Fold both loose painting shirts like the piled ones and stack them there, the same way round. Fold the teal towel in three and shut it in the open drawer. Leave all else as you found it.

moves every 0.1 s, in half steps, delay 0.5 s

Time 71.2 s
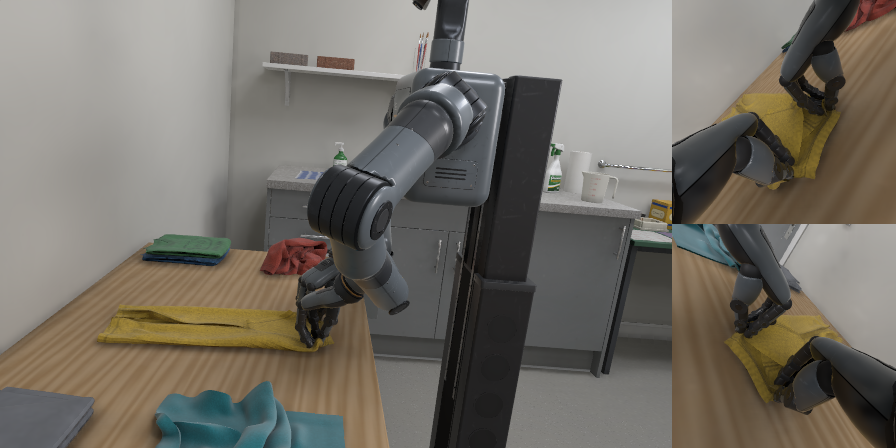C513 R501626528495600496416494446000t517538624i524554625m506555624r487549621e540554628 L501626500495600503592506460000t515462625i524449625m506448625r487452621e508537411

R496476499510500485500e468496499 L494478497492500485500
R496468499511500483500e462496496 L494470499492500483500
R494466499510500485500e466496495 L494468501492500485500
R492466499508500485500e469496493 L494468501492500487500
R490464499508500487500e467496493 L490466499494500487500
R488462498508500489500 L488464498494500487500
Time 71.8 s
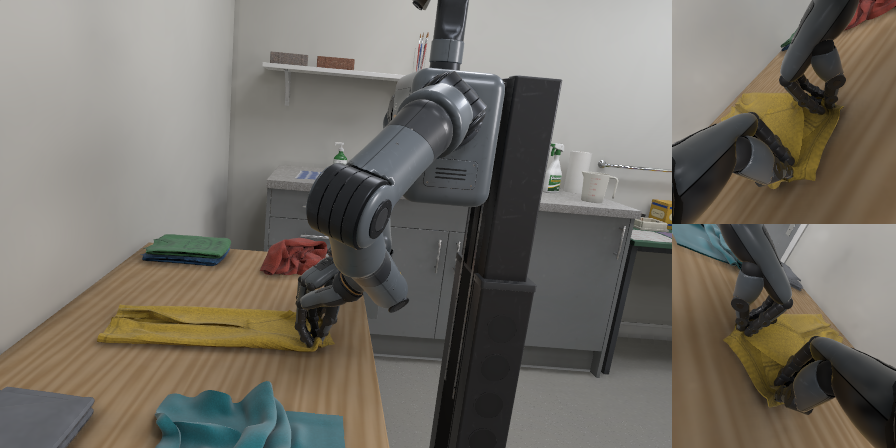C513 R501625528498600498416497446000t514540623i524553625m506555625r487548621e539554628 L501625499498600501592502460000t515461624i524450625m506448625r487453621e508536411

R486462498508500489500 L484462498494500487500
R482460497505500491500 L482462499496502489500
R480462497505500493500 L482466499497502493500e486464500
R482470497505500495500 L484472500497500495500e488470500
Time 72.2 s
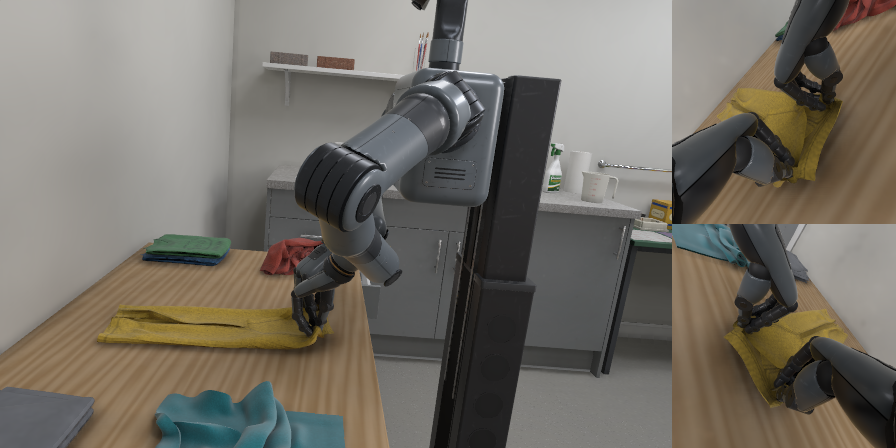C513 R499618528509599505416511446000t514541623i524552624m506556625r487548621e531553627 L500618499510599496591489461000t514461624i524450625m506448625r487453621e504530411

R486476498503500496500 L488478502499500496500e483468506
R486480500 L493482507e446430534
R486482500502500498500 L490482500498500498500e422386565
R478476499 L477476494e426354586
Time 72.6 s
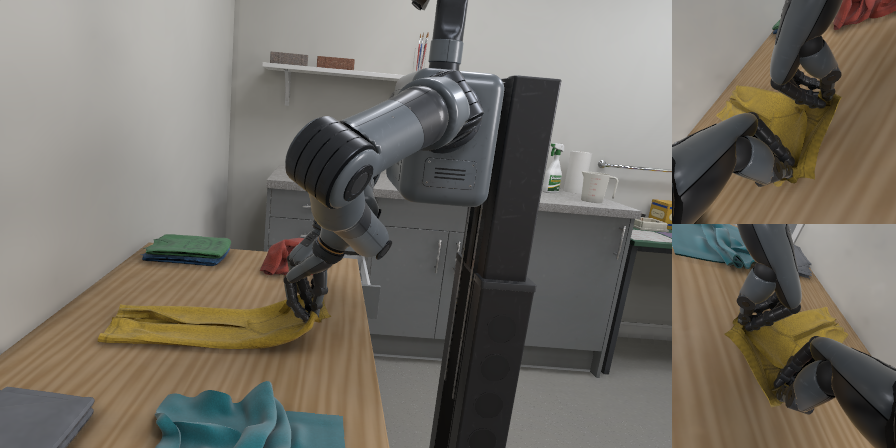C513 R496609528517598510417520447000t514541623i524552624m506556625r487548621e525552626 L497610499519598492590480461000t514461624i524450625m506448625r487453621e501522410

R472468498 L469470491e450350592
R464462497 L463466490e480378564
R458462496 L461464492498500498500
R452464495 L456466493e519456495
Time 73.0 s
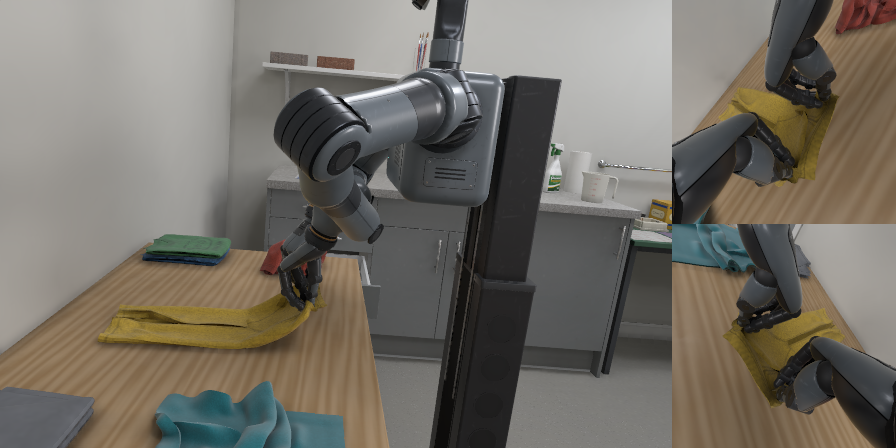C513 R493604527520597512418523448000t514541623i524552624m506556625r487548621e520551624 L494605499522597492589477461000t514461624i524450625m506448625r487453621e494513413

R448466494 L451468493498500500500e524476475
R444468496 L444470494e525490467
R440470497 L440472495e523498469
R436474496 L440476495e518504474
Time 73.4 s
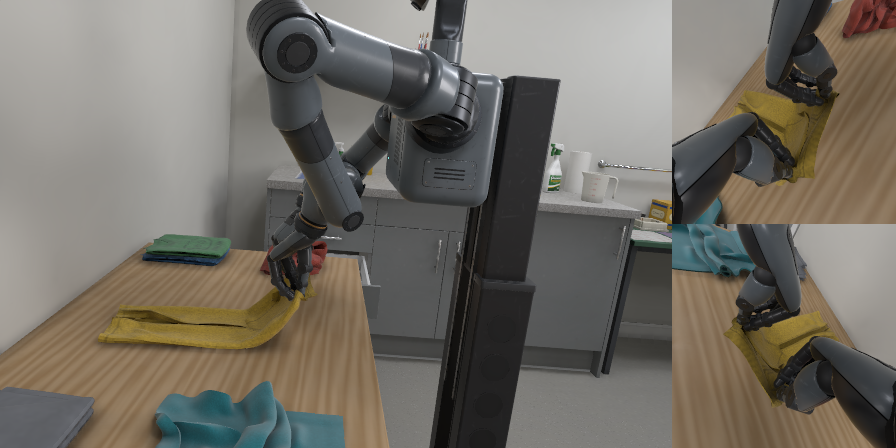C513 R487597527520597513418524448000t514541623i524552624m506556625r487548621e515550623 L487599498522597491589477461000t514461624i524450625m506448625r487453621e484484429

R436478494 L440480495e513508478
R434484494500500500500 L436486494500500502500e506514485
R430488496 L434490494e501514492
R430494496 L436496494
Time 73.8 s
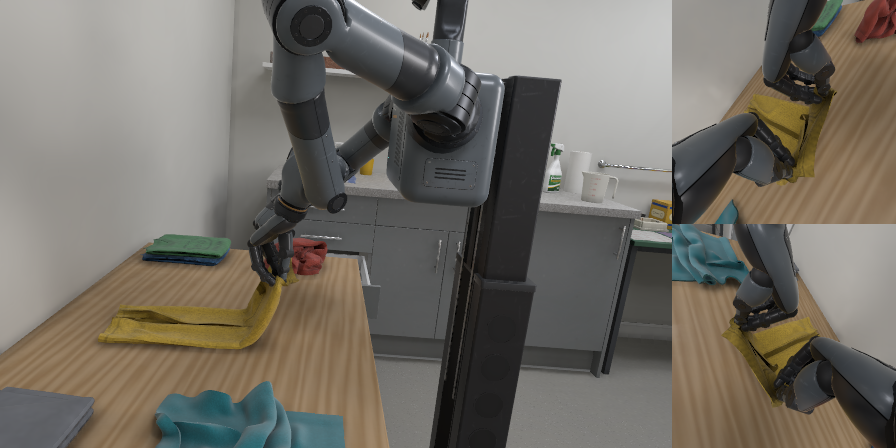C513 R476590526520597513418524448000t514541623i524552624m506556625r487548621e508547621 L477591496523597490589475462000t514461624i524450625m506448625r487453621e489477425

R432498496 L436498494
R434502496 L436502494
R434504496e475488480 L436506494
R434508496498500502500e475488480 L438508495502500502500
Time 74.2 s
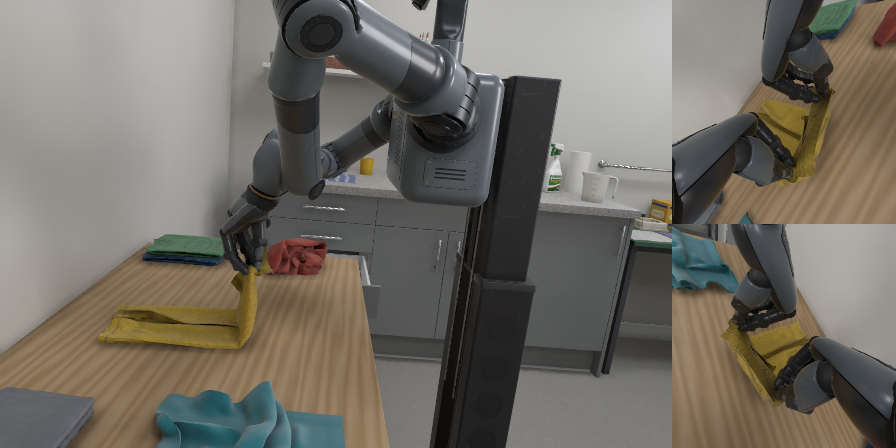C513 R462585525521597513418524448000t514541623i524552624m506556625r487548621e501544617 L464587495522597490589476462000t514461624i524450625m506448625r487453621e492478420

R438512497t509538478 L442512495
R442514495 L446516494
R444516496499500504500 L446516494499500504500e483510522
R448520496 L450518497501500504500e483512522
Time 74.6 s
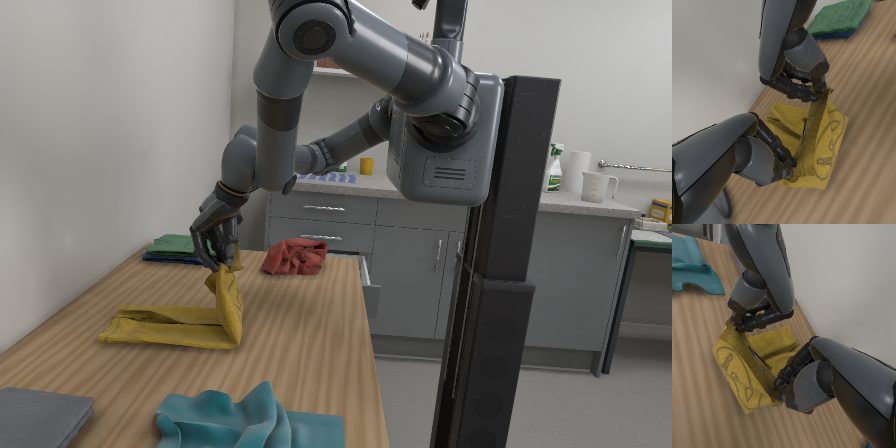C513 R447585523521597513418525448000t514541623i524552624m506556625r487548621e495542612 L449586493522597490589475462000t514461624i524450625m506448625r487453621e490479422

R452522497497500504500 L454522497
R456524497497500504500 L458522496501500504500
R458524498497500504500 L460522496
R462522498497500504500 L466524497501500504500
